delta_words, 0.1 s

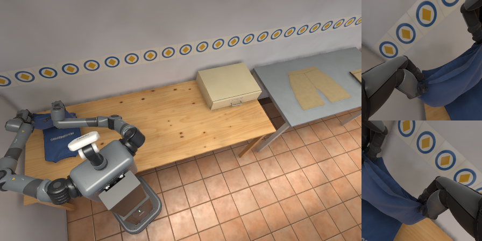R -774 1301 779, -12 97 21, -46 -24 85, 1, tips 12 32 123, 24 49 124, 6 51 127, -13 50 122. L -947 1300 707, -9 97 24, 34 25 -91, 1, tips 17 -32 123, 24 -50 125, 6 -50 125, -13 -47 121. Base. Camera 2379, 7 87 49, 100 -8 0

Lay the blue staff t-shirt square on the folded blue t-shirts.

R right 6 down 11 near 15 tipnear 1 tipright 1 close 1t509535484i498478489m500485491r501498499 L right 7 down 11 near 15 tipnear 1 close 1t504465484i498522488m500513492r500500500
